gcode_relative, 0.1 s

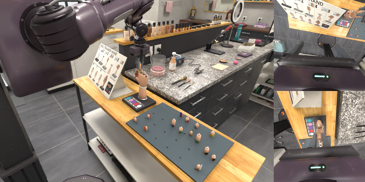R 581 13 1075, 0 0 -100, 99 -12 0, 18. L 443 246 1278, 0 0 -100, 0 -100 0, 110. Base. Camera -78 -618 1437, 61 61 -51, 71 -71 1

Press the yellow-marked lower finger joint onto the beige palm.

T1 G91 G1 X0.0 Y0.2 Z-1.6 A0.0 B0.0 C0.0 S0.0
T2 G91 G1 X-0.3 Y0.2 Z0.1
